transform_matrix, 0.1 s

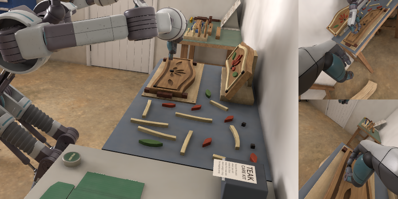R 666 389 64, -1 3 -100, 0 100 3, 1, tips 24 41 133, 27 71 136, 9 54 83. L 451 684 176, 0 0 -100, -86 51 0, 26, tips 22 -35 153, 30 -81 154, 6 -81 154. Camera 721 -1272 609, -9 89 -44, 99 13 6
right matrix: -1.000 0.005 -0.010 0.666 0.004 1.000 0.029 0.389 0.010 0.029 -1.000 0.064; gripper: 0.001; thumb: 0.024 0.041 0.133; index: 0.027 0.071 0.136; middle: 0.009 0.054 0.083
left matrix: -0.507 -0.862 0.002 0.451 -0.862 0.507 0.002 0.684 -0.003 -0.001 -1.000 0.176; gripper: 0.026; thumb: 0.022 -0.035 0.153; index: 0.030 -0.081 0.154; middle: 0.006 -0.081 0.154

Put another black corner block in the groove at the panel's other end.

right matrix: -0.993 0.117 0.006 0.666 0.117 0.992 0.043 0.448 -0.001 0.043 -0.999 0.061; gripper: 0.000; thumb: 0.024 0.044 0.132; index: 0.028 0.068 0.135; middle: 0.009 0.054 0.084
left matrix: -0.507 -0.862 0.003 0.452 -0.862 0.507 0.002 0.683 -0.003 -0.001 -1.000 0.176; index: 0.030 -0.080 0.154; middle: 0.006 -0.082 0.154
